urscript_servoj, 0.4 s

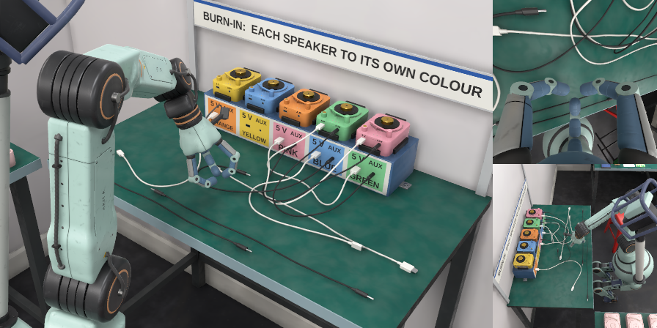R joints -20 -15 120 -33 63 160, 370 8 70, 18 -36 -91, -59 -78 19, 19, tips 0 -18 132, 15 8 133, -15 9 132. Torso joints 11. Base. Camera -481 -704 828, 67 50 -54, 60 -80 1
servoj([-0.3549, -0.2608, 2.0937, -0.5689, 1.0930, 2.7940])
rq_move(221)
set_thumb([0.000, -0.018, 0.132])
set_index([0.015, 0.008, 0.133])
set_middle([-0.015, 0.009, 0.132])
set_torso([0.011])
set_base([0.000, 0.000, 0.0000])

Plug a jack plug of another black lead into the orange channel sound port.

servoj([-0.1675, -0.3649, 2.1868, -0.4711, 1.1246, 2.8465])
rq_move(222)
set_index([0.015, 0.009, 0.133])
set_middle([-0.015, 0.008, 0.132])
